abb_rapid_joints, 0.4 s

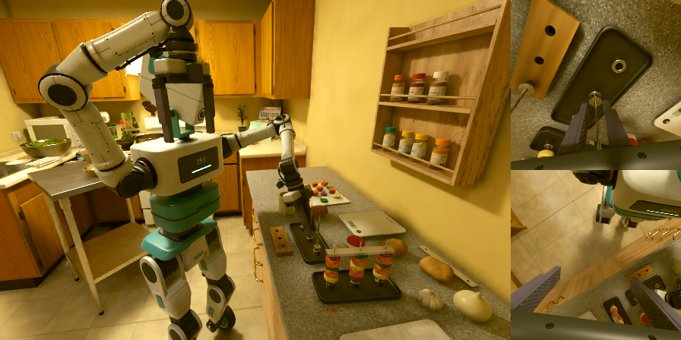R joints 169 24 -128 75 -26 115 -139, 323 -185 1384, 0 0 -100, 0 100 0, 128. L joints 116 36 -125 109 -100 54 -115, 540 155 970, 42 -7 -91, 18 98 0, 26. Torso joints 392. Base. Camera 779 -590 1487, -51 79 -33, 84 54 -2
T_ROB_R: MoveAbsJ [169.0,23.7,-128.0,74.8,-25.7,115.0,-139.2], vmax, fine, tool0;
T_ROB_R: g_MoveTo 128.0;
T_ROB_L: MoveAbsJ [115.7,36.5,-124.6,108.6,-99.9,53.6,-114.8], vmax, fine, tool0;
T_ROB_L: g_MoveTo 25.7;
Set_torso [391.9];
Set_base [0.0,0.0,0.0];

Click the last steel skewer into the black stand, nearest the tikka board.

T_ROB_R: MoveAbsJ [169.0,23.7,-128.0,74.9,-25.7,114.9,-139.2], vmax, fine, tool0;
T_ROB_L: MoveAbsJ [123.0,37.4,-121.1,107.6,-89.6,59.3,-121.5], vmax, fine, tool0;
